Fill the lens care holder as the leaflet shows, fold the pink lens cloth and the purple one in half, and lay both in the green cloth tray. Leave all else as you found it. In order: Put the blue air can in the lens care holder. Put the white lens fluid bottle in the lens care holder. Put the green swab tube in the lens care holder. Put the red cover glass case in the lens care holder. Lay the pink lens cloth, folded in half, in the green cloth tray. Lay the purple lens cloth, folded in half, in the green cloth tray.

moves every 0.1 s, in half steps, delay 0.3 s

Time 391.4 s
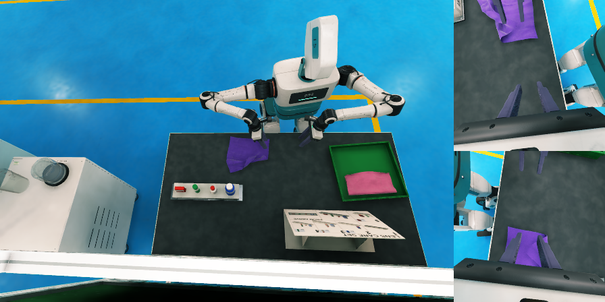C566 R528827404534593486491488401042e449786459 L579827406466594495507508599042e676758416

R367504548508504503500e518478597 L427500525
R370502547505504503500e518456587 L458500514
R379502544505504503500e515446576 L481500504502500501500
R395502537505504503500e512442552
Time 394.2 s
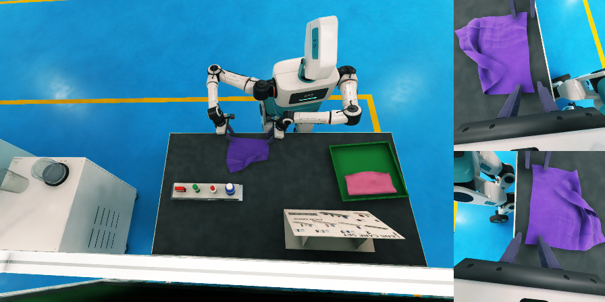C566 R482842423533594491484496401042e458784504 L535842417465594498506504600042e632764409

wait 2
R500504500500500500493 L500504500501500498493
R500504500500500500486 L500504500499498497486
L500504500498500499500
R500504500500500500479 L500504500500500500479
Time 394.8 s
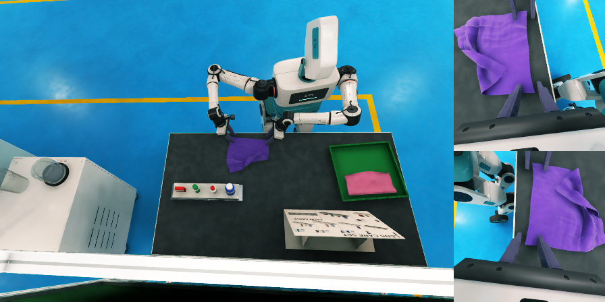C566 R482843423533594491484496401042e458783504 L535843417465594498506504600042e632764409

L500504500500500500500
R499504502500498500492 L501504503500500500492
R499504502500500500500
R500504504502502501495 L501504503500500500495
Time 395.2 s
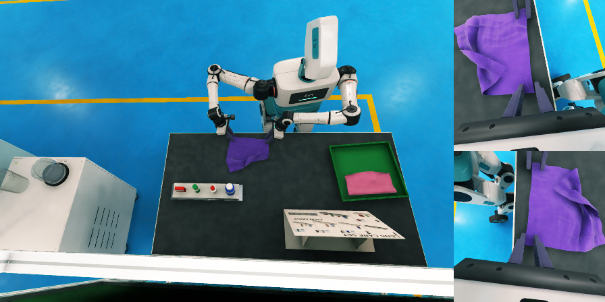C566 R482843423533594491483496401021e458783504 L535843416465594498505504600021e631764409

R500504504503500499500
R500504504503498499495 L502504504503500499495
hold
L501504503501502498500
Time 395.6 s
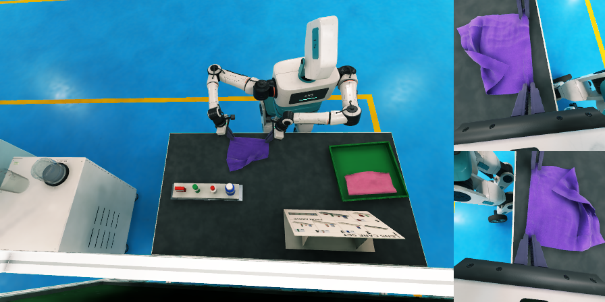C566 R482843423533594490483495402007e459783505 L535843416465594497505505600007e631764409

hold
hold
hold
R500502504 L502502504
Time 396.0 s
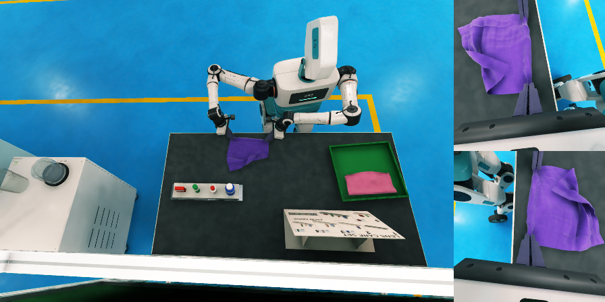C566 R482843423533594490484495401002e458783504 L535843416465594498506504600002e631764409

R500492504 L502492504
R500482504 L501484503
R501486503500502500500 L500486500
R500494500e502506501 L501494498
R498500499500500500500
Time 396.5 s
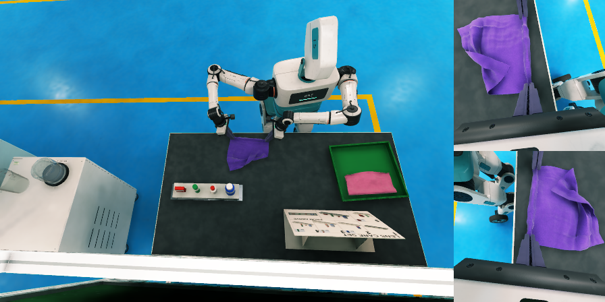C566 R482841423533594491484496401002e458783504 L535842417465594498506504600002e631764409

hold
hold
hold
R500488500 L501490498498500499500
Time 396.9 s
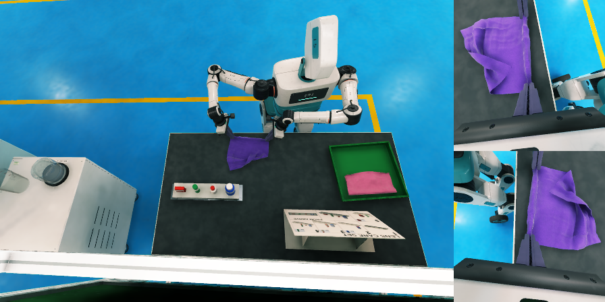C566 R482840423533594490483496401002e459784505 L535840417465594498506504600002e632763409

R500474496497500501500 L500474496496500500500
R499452490492498502500 L498452492492502502500
R500430486486496503500 L499430487487504501500
R500408481482494503500e496506488 L497408482483506501500
R500392478480492501500e489510476 L496390481481508500500
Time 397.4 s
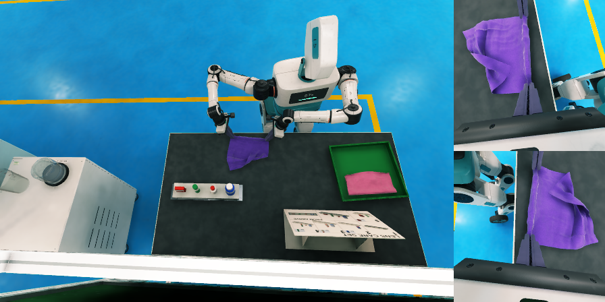C566 R482838423533594490483495402002e458784504 L535838416465594497506506600002e632761410

R498382477480494501500 L495382478478506500500
R499380476478498500500e486476477 L496380476477502502500
R502378475478498500500e485464476 L499378476477500502500
R506380473477498502500e488456474 L505380477479500503500e503468518
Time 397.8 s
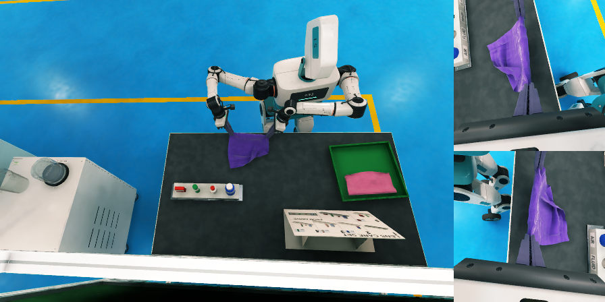C566 R482818419531593479488482402002e457785502 L534818413464592487510517598002e633750413

R526388467477498502500e486456463 L525390468479500503500e529448526
R552400460481500500500 L551404461482498503500
R581428455486500500500 L579430458486500503500
R600460455491500499500 L598462458492500502500
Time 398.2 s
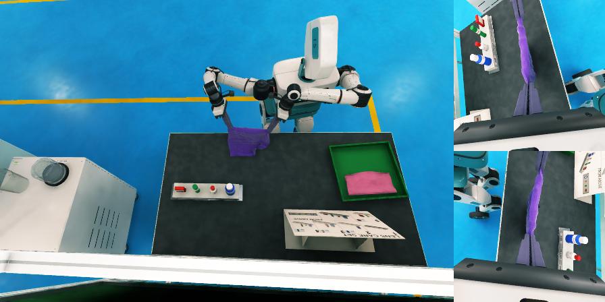C566 R482789413530588463490465407002e454775494 L535789407462588471511535593002e636736420

R596482462494498498500e485490405 L592484464496500500500
R580494471e489504403 L577496473
R571500474e498514380 L567502477
R566502475e510534343 L564502477
